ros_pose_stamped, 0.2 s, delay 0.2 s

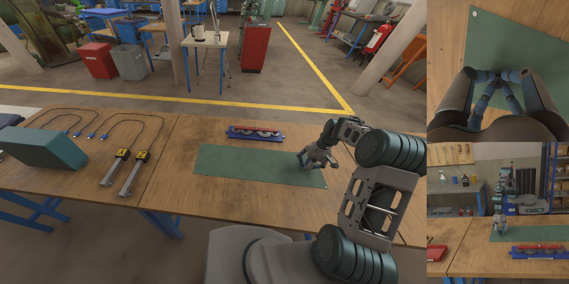R 504 -294 26, 1 0 -100, 52 86 0, 25, tips 0 -21 157, 23 0 158, 0 23 157, -21 0 157. Base. Camera 20 169 696, 67 5 -74, 7 -100 0
pose: {position: {x: 0.5036, y: -0.2941, z: 0.0265}, orientation: {x: 0.267, y: 0.964, z: 0.001, w: 0.003}}
gripper: {position: 0.0248}
thumb: {thumb_x: 0.0000, thumb_y: -0.0213, thumb_z: 0.1570}
index: {index_x: 0.0226, index_y: 0.0000, index_z: 0.1575}
middle: {middle_x: 0.0000, middle_y: 0.0226, middle_z: 0.1572}
ring: {ring_x: -0.0213, ring_y: 0.0000, ring_z: 0.1566}
base: {forward: 0.0000, left: 0.0000, turn_left: 0.000}

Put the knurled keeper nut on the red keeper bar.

pose: {position: {x: 0.5242, y: -0.2717, z: 0.0857}, orientation: {x: 0.188, y: 0.982, z: 0.002, w: 0.003}}
gripper: {position: 0.0098}
thumb: {thumb_x: 0.0000, thumb_y: -0.0013, thumb_z: 0.1470}
index: {index_x: -0.0063, index_y: 0.0000, index_z: 0.1405}
middle: {middle_x: 0.0000, middle_y: -0.0065, middle_z: 0.1401}
ring: {ring_x: 0.0057, ring_y: 0.0000, ring_z: 0.1406}
